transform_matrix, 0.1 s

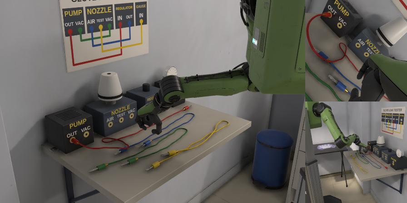R 358 -407 43, -10 -14 -98, 80 -61 1, 14, tips 18 27 106, 17 68 108, 6 44 74, -10 40 66. Base. Camera 314 613 570, 3 -93 -37, -100 -3 -1
matrix: 0.598 0.795 -0.099 0.358 0.782 -0.606 -0.144 -0.407 -0.174 0.009 -0.985 0.043; gripper: 0.014; thumb: 0.018 0.027 0.106; index: 0.017 0.068 0.108; middle: 0.006 0.044 0.074; ring: -0.010 0.040 0.066
base: 0.000 0.000 0.000

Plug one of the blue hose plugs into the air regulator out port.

matrix: 0.604 0.787 -0.129 0.363 0.778 -0.617 -0.123 -0.401 -0.176 -0.026 -0.984 0.030; gripper: 0.015; thumb: 0.017 0.026 0.106; index: 0.017 0.069 0.108
base: 0.000 0.000 -0.001
